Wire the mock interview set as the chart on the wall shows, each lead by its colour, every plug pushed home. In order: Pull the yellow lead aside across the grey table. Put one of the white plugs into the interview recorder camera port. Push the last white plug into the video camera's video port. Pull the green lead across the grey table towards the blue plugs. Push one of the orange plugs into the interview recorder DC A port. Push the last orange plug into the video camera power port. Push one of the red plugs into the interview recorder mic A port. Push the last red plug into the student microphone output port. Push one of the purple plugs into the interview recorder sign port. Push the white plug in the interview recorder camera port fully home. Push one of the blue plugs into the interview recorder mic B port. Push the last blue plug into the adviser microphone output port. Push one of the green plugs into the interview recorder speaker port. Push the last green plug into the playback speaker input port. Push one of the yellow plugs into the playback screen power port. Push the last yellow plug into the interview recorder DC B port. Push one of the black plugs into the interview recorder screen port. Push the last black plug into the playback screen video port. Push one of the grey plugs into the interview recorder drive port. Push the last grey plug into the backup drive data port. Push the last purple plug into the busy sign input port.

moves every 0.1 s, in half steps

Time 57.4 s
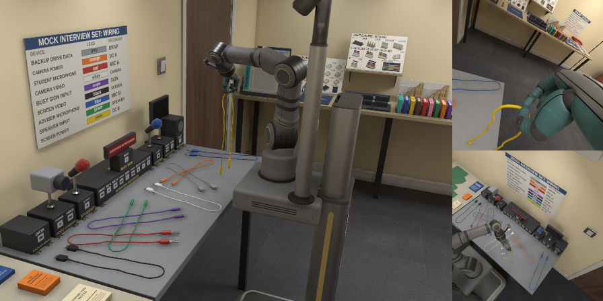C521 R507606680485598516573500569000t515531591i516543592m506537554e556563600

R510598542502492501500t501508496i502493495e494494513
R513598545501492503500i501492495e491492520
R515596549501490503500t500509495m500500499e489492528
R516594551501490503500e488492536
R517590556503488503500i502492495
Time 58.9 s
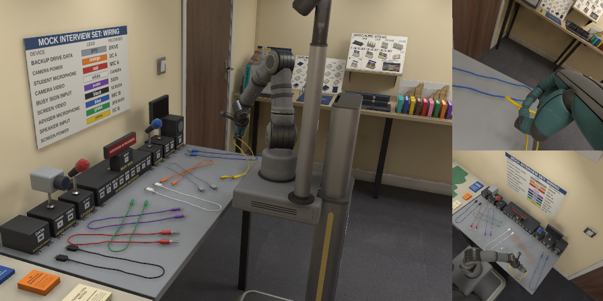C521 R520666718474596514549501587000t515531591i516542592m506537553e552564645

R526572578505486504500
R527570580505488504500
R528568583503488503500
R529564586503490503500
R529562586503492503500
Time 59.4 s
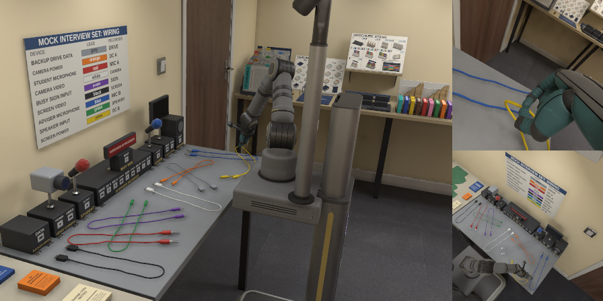C521 R526683736470595512540501592000t515531591i516542592m506537553e557576665

R529560581504492502500
R526558573504494502500e532570556
R522554563504494502500
R519548550504496502500
R513542534
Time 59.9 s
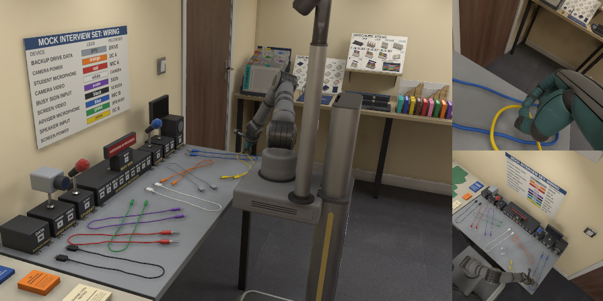C521 R531696751468594511535501594000t515531591i516542592m506537553e563591677

R507534523502496501500
R503520512t501508496i502493496
Rt501505497i501495497
Ri501496498
Rm500500501
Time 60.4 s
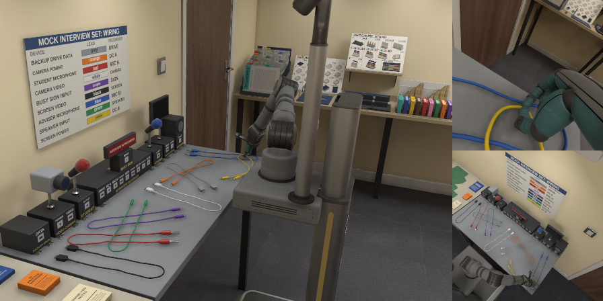C521 R532700754467594511533501594000t515531591i516543592m506537553e564596680

hold
Rt500505498m500500502
R497496497t500498502i499504502m500500503
R496492494t499485506i497520506m500499506
R497488492t498474506i497529506m500499507
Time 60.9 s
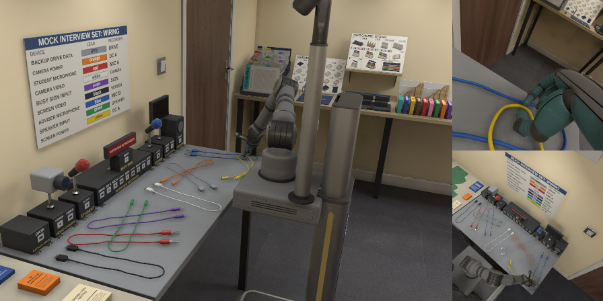C521 R532700753467594511533500594009t514523595i515553596m506537558e564595680

R497488492i497527504
R496490494i499519501
R496492494t499494500i499508500
R496492494t500497500i500502500m500500501
R498492495
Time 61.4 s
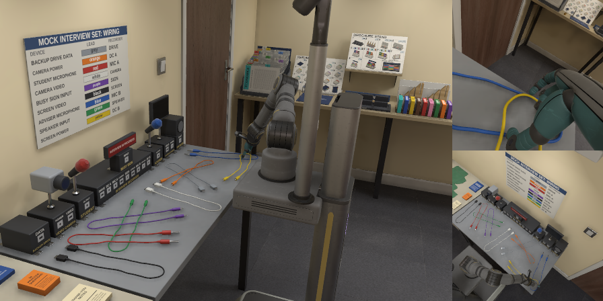C521 R531698751467594511533500594040t513504598i513576599m506536562e564593678

R497492497
R498494499
R498494499
hold
R500494500
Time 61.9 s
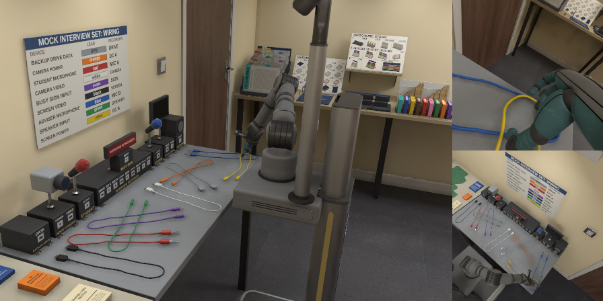C521 R531696751467594511533500594040t513503598i513576599m506536562e564592678

R500494500
R499492502
R498492499
R503478499
R507464494
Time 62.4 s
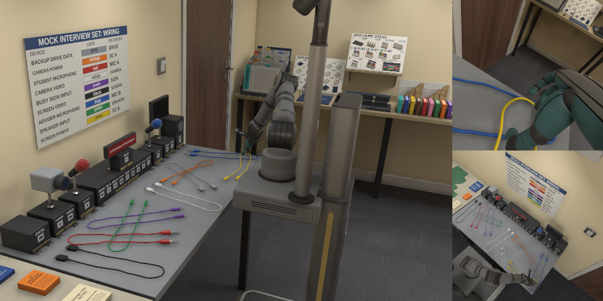C521 R532693751467594511533500594040t513503598i513576599m506536562e563590677

R507452485
R501448474
R487454457
R474462442500500500500
R468472440e498464466
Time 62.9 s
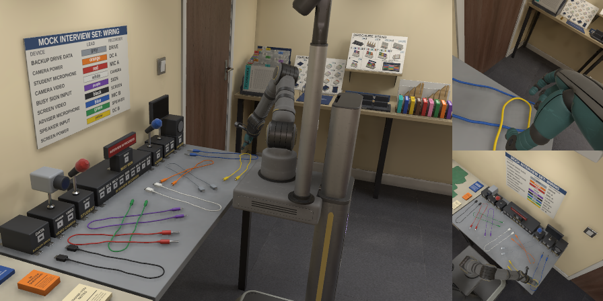C521 R530683743467594512533500594040t513503598i513576599m506536562e562580669

R470478445
R477484454500500500500
R482490463
R488494479
R493498490
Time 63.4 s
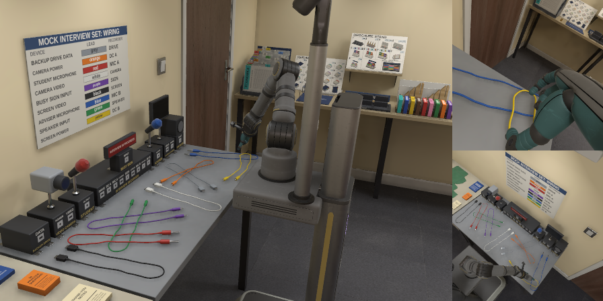C521 R525680734467594512533500594040t513503598i513576599m506536562e561575664

hold
hold
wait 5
B501503500
B504511500
B509523500
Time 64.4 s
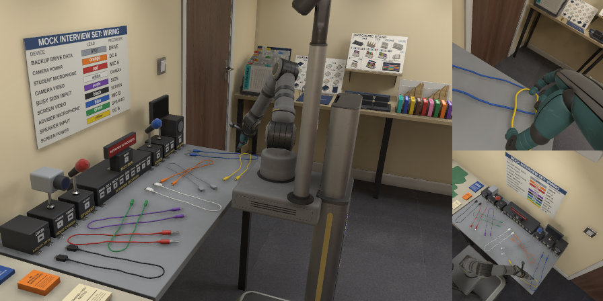C521 R524681732467594511533500594040t513503598i513576599m506536562e560575662

R495498496 B513535500
B517546500
B520554500
B523559500
B524562500
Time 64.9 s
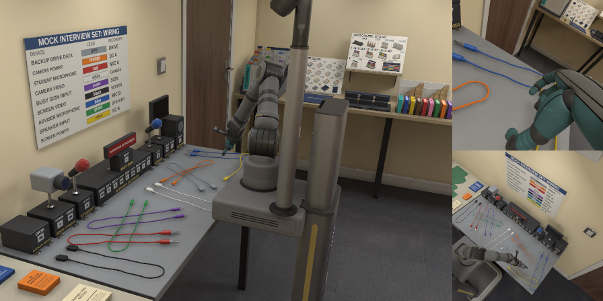C521 R505680710467594512533500594040t513503598i513576599m506536562e543575643

B523562500
B522559500
B520554500
B517546500
B514536500
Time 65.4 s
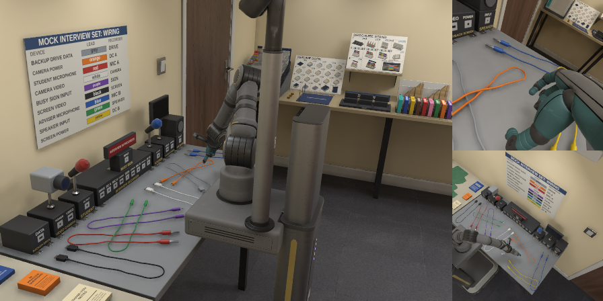C521 R486680688467594512533500594040t513503598i513576599m506536562e523575619

B509524500
B505512500
hold
hold
hold
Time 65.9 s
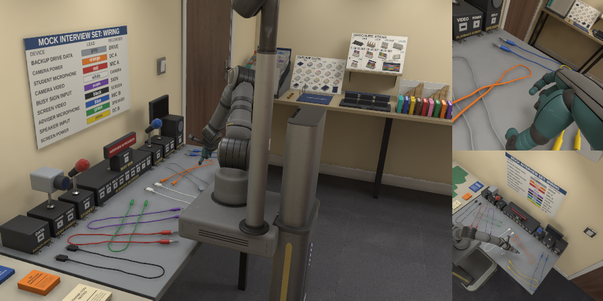C521 R482680684467594512533500594040t513503598i513576599m506536562e518575614

hold
R482502485501502503500t500501498i500498498
R464504468502506505500t500506493i500493492
R442506448504510511500t501512493i501488493
R427504434505512513500t501511495i501489495
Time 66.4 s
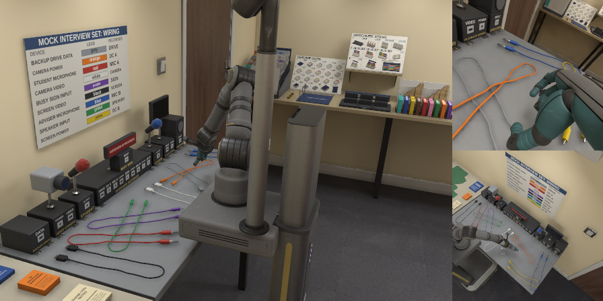C521 R477681680465592514536500593031t513509592i513568592m506536562e517575614

R412504418506512516500t500504498i501495499e477504507
R403504413506512516500t500504499i500496500
R405506413507512514500t500503500
R411508420507512514500
R424514431506510511500
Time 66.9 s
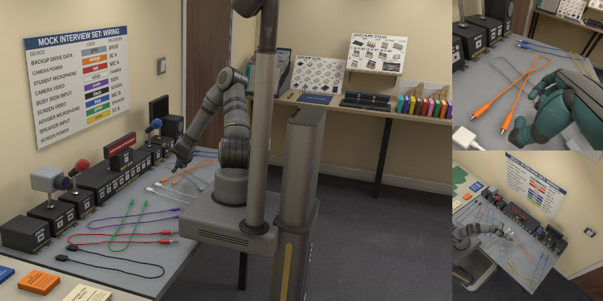C521 R455682660455586523546500589019t514517591i514561592m506536562e509577617

R438520443505508509500t500501499i501496499m500500499e458536529
R458528461504506506500t500501500i500500499m499500500
R473530477i500501500
R488522488
R495510496
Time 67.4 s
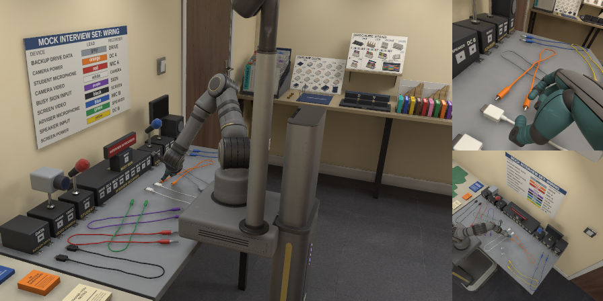C521 R447688653453584527549500587018t514518591i514561591m505536562e501584622

R498502499
hold
Rm501500500
R497500503
R484506510
R467514520
